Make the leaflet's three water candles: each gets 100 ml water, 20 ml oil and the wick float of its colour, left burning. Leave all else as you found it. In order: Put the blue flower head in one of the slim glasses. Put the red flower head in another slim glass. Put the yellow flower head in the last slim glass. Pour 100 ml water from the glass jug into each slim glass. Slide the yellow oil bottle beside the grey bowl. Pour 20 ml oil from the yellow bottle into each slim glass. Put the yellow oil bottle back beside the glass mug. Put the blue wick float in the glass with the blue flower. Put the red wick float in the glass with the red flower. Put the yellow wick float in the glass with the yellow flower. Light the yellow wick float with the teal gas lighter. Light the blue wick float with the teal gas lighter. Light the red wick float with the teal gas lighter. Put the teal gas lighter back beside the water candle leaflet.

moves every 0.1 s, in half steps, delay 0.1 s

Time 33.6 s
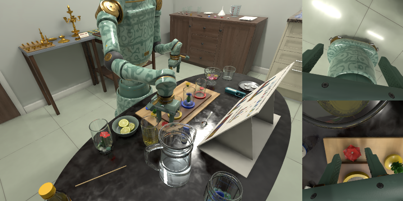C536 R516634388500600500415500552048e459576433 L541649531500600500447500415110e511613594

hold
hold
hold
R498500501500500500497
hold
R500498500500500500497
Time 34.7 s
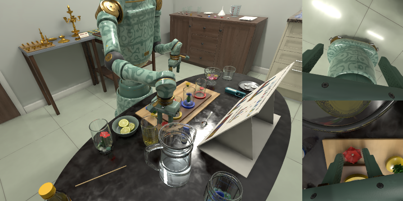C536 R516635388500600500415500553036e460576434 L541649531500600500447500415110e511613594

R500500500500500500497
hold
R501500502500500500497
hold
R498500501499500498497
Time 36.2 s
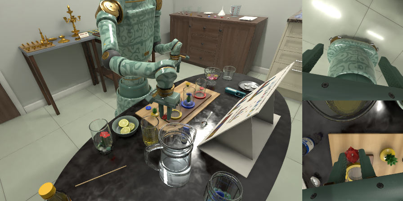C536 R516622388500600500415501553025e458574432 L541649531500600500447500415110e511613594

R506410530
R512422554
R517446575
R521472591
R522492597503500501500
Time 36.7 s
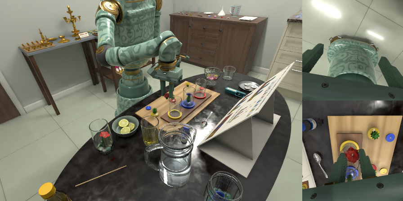C536 R519603401501600499415501552024e454567428 L541649531500600501447500415110e511613594

R523504599
R524518596e510518509
R523532595e515528515
R521544585e515534520
R515550572e514536522
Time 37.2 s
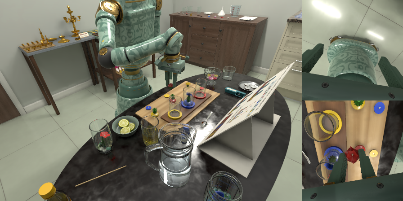C536 R526607427500600499415501552024e455570429 L541649531500600500447500415110e511614594

R512546558
R509536542
R506522524
R502508510
hold
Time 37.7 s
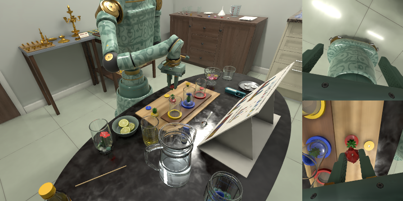C536 R528617438500600500415500553024e457577434 L541649531500600500447500415110e511613594

hold
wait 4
R502514499
R503528497
R501530497
R500522500
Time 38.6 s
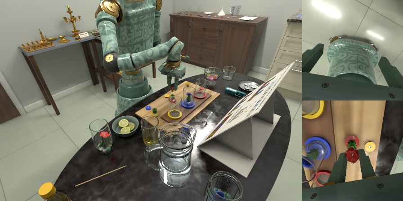C536 R529620438500600500415500553025e457579435 L541649531500600500447500415110e511613594

R501516502
R501514502
R500508500500500500497
hold
hold
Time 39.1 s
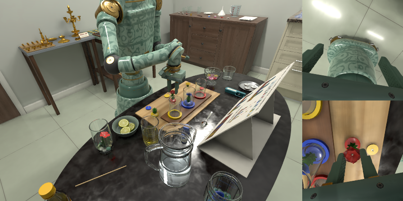C536 R529624438500600500415500553029e457581437 L541649531500600500447500415110e511613594

R500502500500500500507
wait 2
R500506500500500500507
R500510500
R500512500
hold
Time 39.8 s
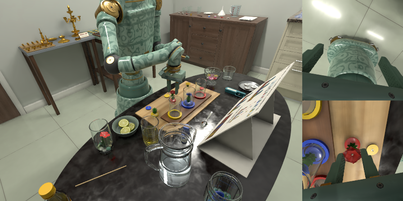C536 R529625438500600500415500553032e457581437 L541649531500600500447500415110e511613594

R499494498
R499468498e502488490
R500430500e508464477
R499404503e512442467
R505394502e520430465
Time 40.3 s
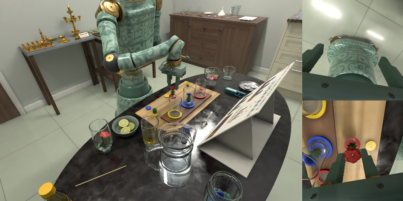C536 R529615437501600500415501553032e458578434 L541649531500600500447500415110e511614594

R519396503e533428471
R547412508e560438488
R577438513e583446506
R597468518e595462525
R606488518
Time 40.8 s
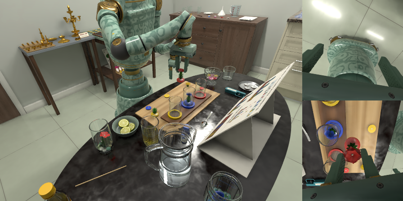C536 R542593439500600500415499552032e470561429 L541649531500600500447500415110e511614594

R603504517
R594512517
R571514513
R550512509
R526506504
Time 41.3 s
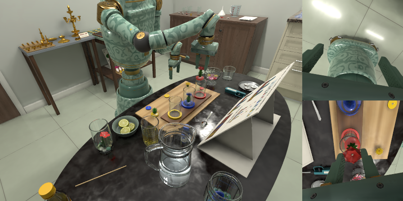C536 R565595443499600501415499552032e494558442 L541649531500600500447500415110e511613594

hold
hold
hold
R501500502
hold
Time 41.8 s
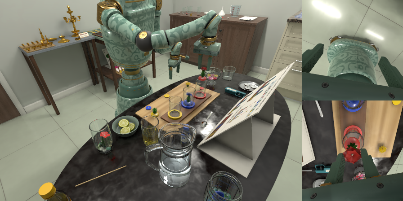C536 R567595443500600500415500552032e497558445 L541649531500600500447500415110e511613594

R498508501
R498526501
R498542501
R499550503
R498550501
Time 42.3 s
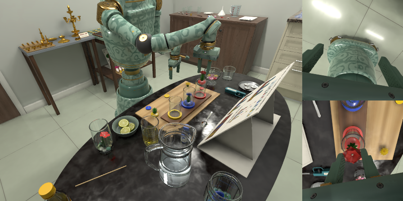C536 R567602444500600500415500552032e496561446 L541649531500600500447500415110e511613594

R498542501
R498532501
R498528501
R498520501500500500510
R498510501498500501506
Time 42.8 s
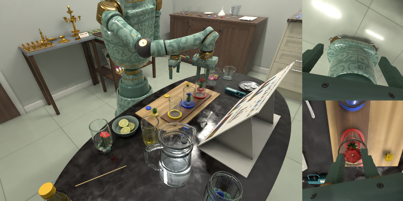C536 R567612444500600500415500552035e495567448 L541649531500600500447500415110e511613594

hold
hold
hold
hold
R497490503
R494474511501500502504
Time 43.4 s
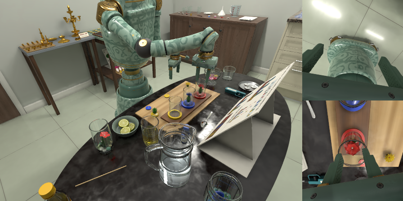C536 R567612444500600499415500553038e495567448 L541649531500600500447500415110e511613594

R487470536
R479480563500500500505
R473494579
R470510587e488524503
R470530582e488534512
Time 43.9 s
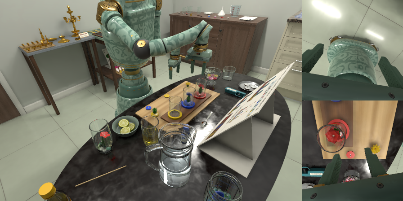C536 R563608458501600499415501552047e493568446 L541649531499600500447500415110e511613594

R475548574
R479558559
R486558543503500501503
R489548531
R493534520500500500500
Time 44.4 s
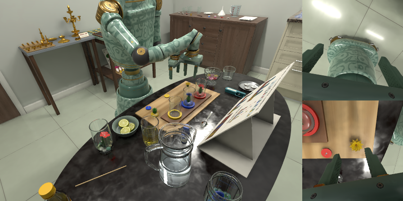C536 R557621474500600500415500552050e490578451 L541649531500600501447500415110e511613594

R496516510
hold
hold
hold
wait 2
R499514498
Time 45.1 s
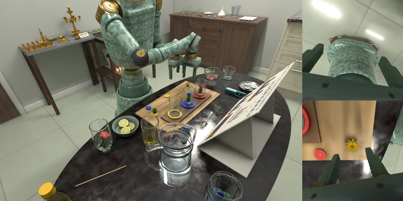C536 R557625476500600500415500553050e489580452 L541649531500600500447500415110e511613594

R498530496
R497536497
R497534499500500500497
R498530501
R498526501
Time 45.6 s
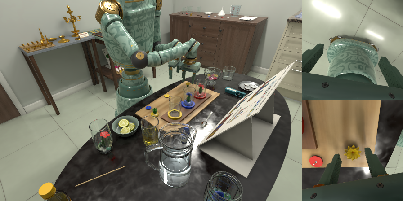C536 R556633476500600500415500553047e487584454 L541649531500600500447500415110e511613594

R500516500
R500504500
hold
R500498500499500498497
R500498500
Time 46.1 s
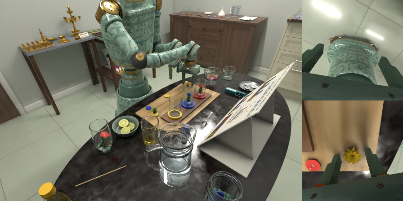C536 R556636476500600500415500553047e487585455 L541649531500600500447500415110e511613594

R498498501500500500497
hold
R500500500500500500497
hold
R500498500500500500497
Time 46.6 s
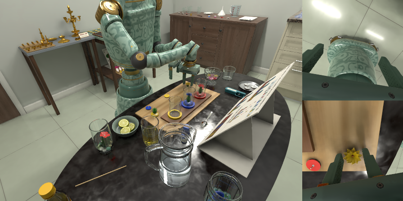C536 R556636476500600500415500553038e487585455 L541649531500600500447500415110e511613594

hold
R498498501500500500497
R498500501
R500500500500500500497
hold
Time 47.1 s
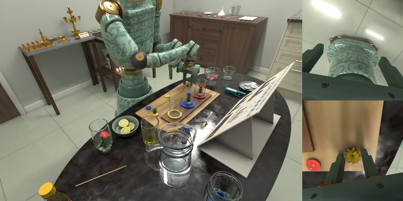C536 R556635476500600500415500553032e487585455 L541649531500600500447500415110e511613594

R501500502500500500497
hold
R498500501500500500497
hold
R500500500500500500497
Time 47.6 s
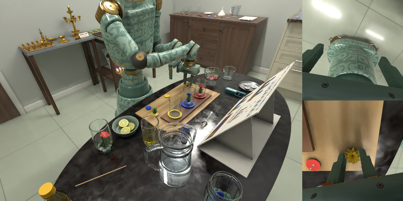C536 R556635476500600500415500553027e487585455 L541649531500600500447500415110e511613594

R500500500
R500500500500500500497
hold
R500500500500500500497
hold
R500500500500500500497
R500496500
R498480501e501498497
R497458497500498500497e502490490
R490436487500496500500
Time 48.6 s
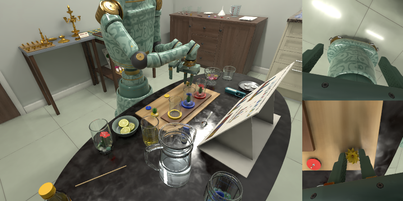C536 R556634476500600500415500553024e487585455 L541649531500600500447500415110e511613594

R480424474500494500500
R464436452500490500500
R448456433500486500500
R439480424501484502500
R438494420501482502500e431498460
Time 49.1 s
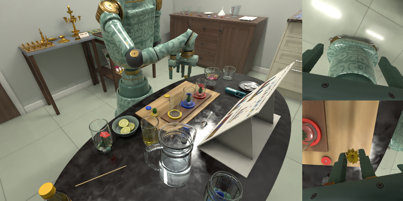C536 R549618466501600500411501546024e481577443 L541649531499600500447500415110e511613594

R437500418501480502500e428504468
R436500416500482500500
R436500416500482500500
R438498420500482500500
R437498418498482501500
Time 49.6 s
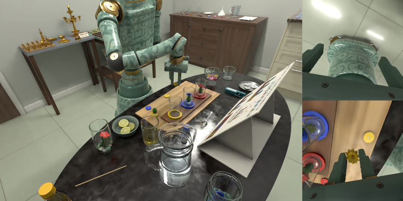C536 R532617443501600500404501529024e461577434 L541649531500600500447500415110e511614594

R439500417498482501500e438492487
R439500417501482502500e442494492
R437500418501482502500e445490493
R442498425500482500500
R447498431498484501500
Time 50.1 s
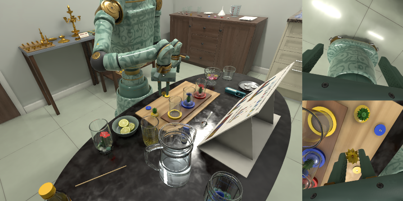C536 R514617421500600501401500513024e443574431 L541649531499600500447500415110e511613594

R460498447498488501500
R474500463500492500500
R486500482
hold
R498498501
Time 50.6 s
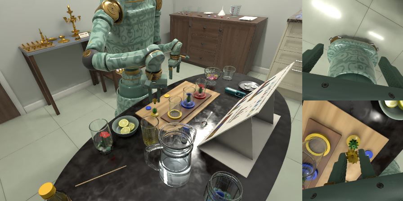C536 R505617408500600501400500503024e436571430 L541649531500600500447500415110e511613594

hold
hold
hold
R501500502
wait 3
R500514504
R498530505
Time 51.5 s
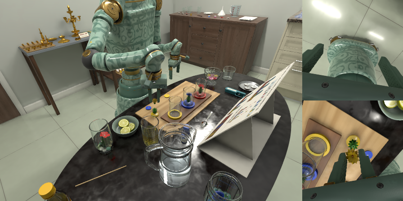C536 R505617408500600500400500503024e436571430 L541649531500600500447500415110e511613594

R497530503
R499520503
R499516503
R498514501
R500508500499500498497
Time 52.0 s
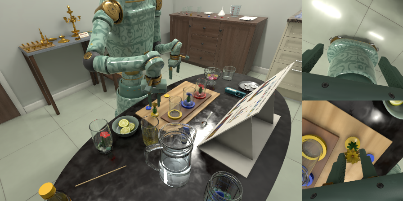C536 R504624409500600501400500503028e436574431 L541649531500600500447500415110e511613594

hold
hold
R500506500501500502507
hold
hold
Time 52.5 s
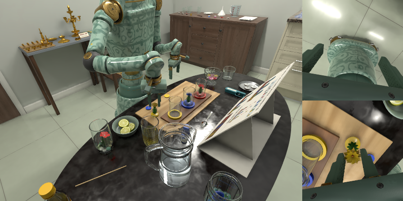C536 R505624409500600500400500503031e436574432 L541649531500600500447500415110e511613594

R500500500500500500507
R500494500
R499492498
R498494496
R499500498
R500504500
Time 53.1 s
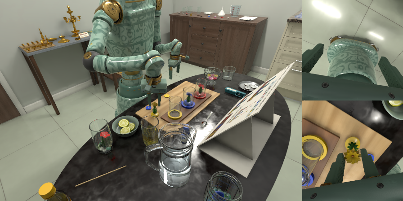C536 R504623409500600500400500503032e436574431 L541649531500600500447500415110e511613594

R498508501
R498508501
R500504500
hold
hold
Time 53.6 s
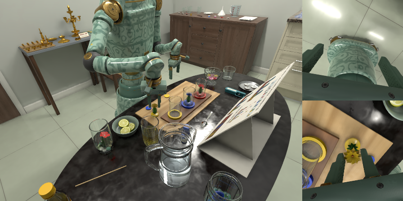C536 R504625409500600500400500503032e436575432 L541649531500600500447500415110e511613594

hold
R501504502e501510506
R501508502
R498512501
R498512501500500500500
R501494502
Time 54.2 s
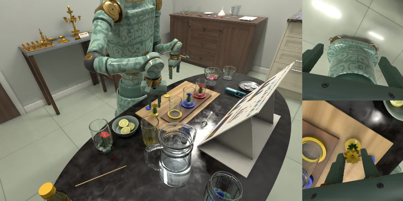C536 R504625409500600500400500503032e436576432 L541649531500600500447500415110e511613594

R501470502
R500436500
R498410501500498500500
R503398501500494500500
R506400499500488500500
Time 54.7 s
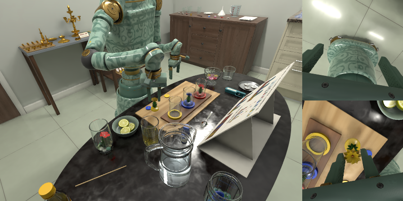C536 R504613409500600500400500502032e435569429 L541649531500600500447500415110e511613594

R510414498502478499500
R514434498502470499500
R517460499500466500500
R519482498500464500500
R519494498500464500500
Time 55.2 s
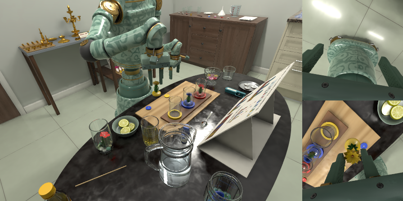C536 R508593408500600500402500480032e440559424 L541649531500600500447500415110e511613594

R516500497500466500500
R516500497500464500500e520502500
R517498499500464500500e517496499
R517498499500466500500e515496500
R516498497499466498500e517500499
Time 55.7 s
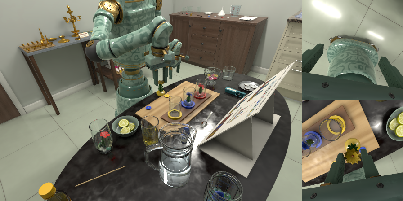C536 R512593408500600500414500448032e446560425 L541649531500600500447500415110e511613594

R516500497499466498500e515500500
R519500498500464500500e515496500
R517498499500464500500e520500502
R517498499500466500500e519508505
R516500497499466498500e516502502
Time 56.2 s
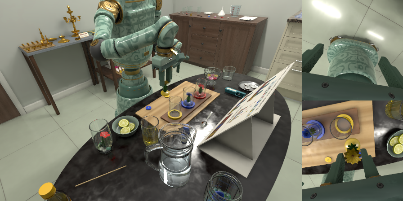C536 R517593407500600500436500423032e450560425 L541649531500600500447500415110e511613594

R518500497499466498500e518498501
R527504497500470500500e530504505
R536508498500476500500
R540512496500486500500
R535512496
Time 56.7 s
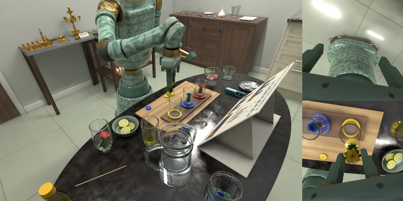C536 R524594406500600500461500408032e458561426 L541649531500600501447500415110e511614594

R521506498
hold
hold
R498500501
hold
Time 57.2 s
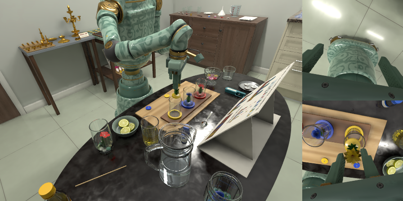C536 R529596405500600500463500407032e464562428 L541649531500600500447500415110e511614594

R500508500
R497524499
R495538498
R495548498
R495548498
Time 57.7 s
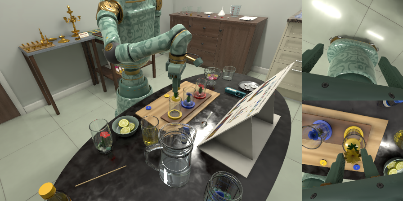C536 R529601405500600500463500407032e463565429 L541649531500600500447500415110e511614594

R497540499
R497532499
R498528501
R498520501500500500510
R500508500500500500506
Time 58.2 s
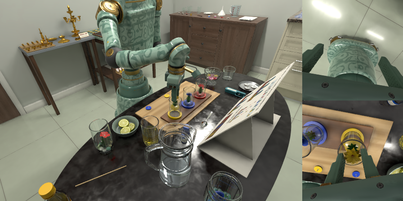C536 R528612404500600500463500407032e462571431 L541649531500600500447500415110e511614594

hold
R501506502500500500500
hold
hold
hold
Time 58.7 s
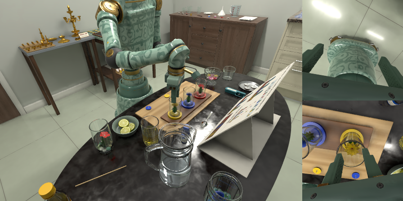C536 R528612404500600499463499407038e462572431 L541649531500600500447500415110e511614594

R501480502502500499505
R498456494499502498523
R490448467488508488500
R480454437479516476512e456500493
R474460420474522470500
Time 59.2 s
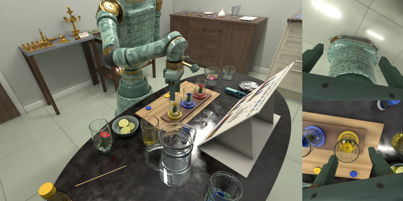C536 R527604399506600493459497409073e460569429 L541649531499600500447500415110e511614594

R475464411469524468509
R476470408465526465500
R478474412467526464508
R479480415467526464500
R483488420465524465508
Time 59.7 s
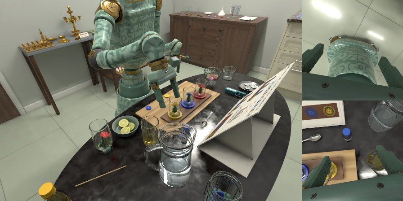C536 R520596375531587462436489424090e444571429 L541649531500600500447500415110e511613594

R485496424465526465500e460528517
R487502427465526465510e470534521
R489510433465526463500e479540526
R489514439465526465500e492542532
R491520449470522469500e507544532
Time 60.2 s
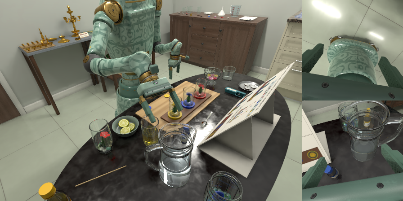C536 R516596355541557429417492445108e435578434 L541649531500600500447500415110e511614594

R495524458475518472500e518544532
R496522471482514479500
R497518484487510486500
R499510494492506492500
hold
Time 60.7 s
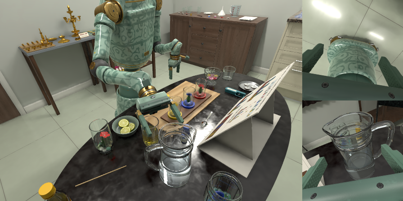C536 R514601346540535415409500458108e438587441 L541649531500600500447500415110e511613594

hold
R506506484
R513514464
R519520453
R520520450
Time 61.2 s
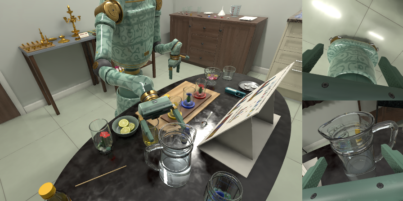C536 R516603341539534415409500458108e442587440 L541649531500600500447500415110e511613594

R522520449
R521518452
R518516460
R513512470
R508506483
